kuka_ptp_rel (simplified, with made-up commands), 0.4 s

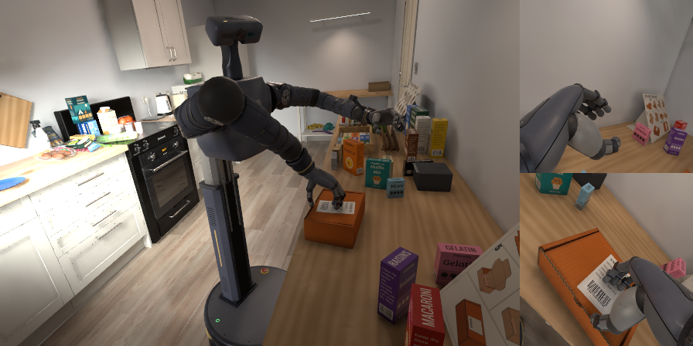R joints 109 31 -132 130 39 -45 92, 412 -58 950, -5 0 -100, 84 55 -4, 57, tips 15 12 124, 21 82 125, 4 86 124, -13 82 121, -28 83 110. L joints -9 80 -6 114 15 16 112, 512 271 1118, 32 -87 -37, -87 -12 -47, 44, tips 15 -17 124, 21 -76 125, 4 -76 125, -12 -77 121, -27 -79 109. Torso joints 744. Base. Camera 765 -800 1401, -58 72 -38, 80 59 -10

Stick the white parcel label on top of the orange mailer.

R: PTP_REL {A1 0.50, A2 0.99, A3 2.40, A4 0.23, A5 3.26, A6 -1.09, A7 -2.94}
R: GRIP(61.0)
R: SET_thumb({thumb_x 0.0, thumb_y -3.3, thumb_z 0.0})
R: SET_index({index_x 0.0, index_y 2.4, index_z 0.0})
R: SET_middle({middle_x -0.7, middle_y -1.0, middle_z 0.4})
R: SET_ring({ring_x 0.0, ring_y 3.2, ring_z 0.0})
R: SET_little({little_x -0.5, little_y 4.0, little_z -0.5})
L: PTP_REL {A1 -0.79, A2 0.15, A3 0.87, A4 0.27, A5 0.23, A6 -0.11, A7 -0.11}
L: GRIP(44.1)
SET_torso({t1 -0.9})
